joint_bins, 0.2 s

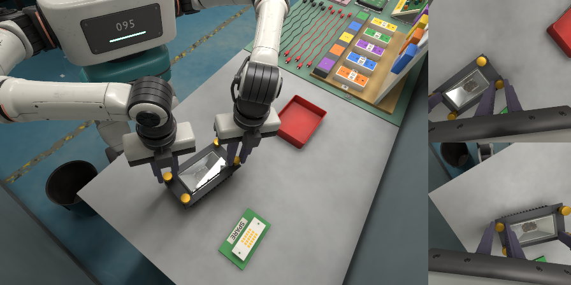R joints 108 18 -97 78 -73 92 -107, 509 -72 74, 0 0 -100, 25 97 0, 24. L joints 117 14 -117 66 -58 84 -155, 555 101 75, 0 0 -100, 32 95 0, 22. Torso joints 202. Base. Camera 763 -142 613, -43 34 -84, 53 85 7

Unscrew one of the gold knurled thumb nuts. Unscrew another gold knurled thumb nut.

128 128 128 128 128 128 128 0 128 128 128 128 128 128 128 0 128 128 128 128
